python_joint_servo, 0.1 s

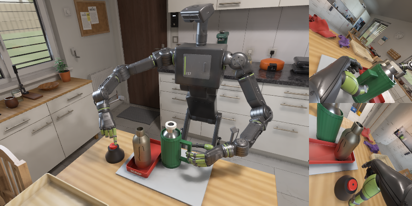R joints 67 50 -72 71 99 -55 -40, 584 -287 137, 1 -1 -100, 63 77 0, 72, tips 15 -12 123, 15 105 124, 6 44 74, -10 40 66, -21 39 60. L joints 14 32 -24 84 120 -39 -3, 503 106 129, -5 -99 -14, -100 5 0, 50, tips 15 -14 125, 21 -80 125, 3 -79 125, -13 -80 122, -28 -82 110. Torso joints 461. Base. Camera 1141 280 703, -78 -43 -45, -46 88 -5
right.servo_j([1.175, 0.876, -1.253, 1.233, 1.724, -0.958, -0.700])
right.gripper.move(0.072)
right.move_thumb(0.015, -0.012, 0.123)
right.move_index(0.015, 0.105, 0.124)
right.move_middle(0.006, 0.044, 0.074)
right.move_ring(-0.010, 0.040, 0.066)
right.move_little(-0.021, 0.039, 0.060)
left.servo_j([0.249, 0.561, -0.423, 1.471, 2.090, -0.675, -0.054])
left.gripper.move(0.050)
left.move_thumb(0.015, -0.014, 0.125)
left.move_index(0.021, -0.080, 0.125)
left.move_middle(0.003, -0.079, 0.125)
left.move_ring(-0.013, -0.080, 0.122)
left.move_little(-0.028, -0.082, 0.110)
torso.move(0.461)
base.move(0.000, 0.000, 0.000)

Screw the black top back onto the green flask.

right.servo_j([1.161, 0.856, -1.287, 1.176, 1.758, -0.928, -0.746])
right.gripper.move(0.071)
right.move_thumb(0.015, -0.012, 0.122)
right.move_index(0.016, 0.106, 0.123)
right.move_ring(-0.010, 0.040, 0.065)
left.servo_j([0.249, 0.564, -0.423, 1.475, 2.090, -0.674, -0.051])
left.move_middle(0.003, -0.079, 0.126)
torso.move(0.460)
